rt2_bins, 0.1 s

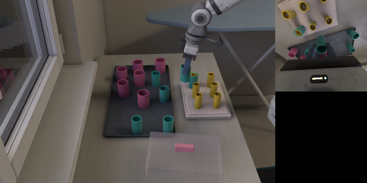R 500 -161 170, 17 -7 -98, 37 93 0, 36. Camera 796 889 821, -8 -82 -57, -99 13 -4

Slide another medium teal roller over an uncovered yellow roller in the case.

0 117 125 126 129 129 126 180
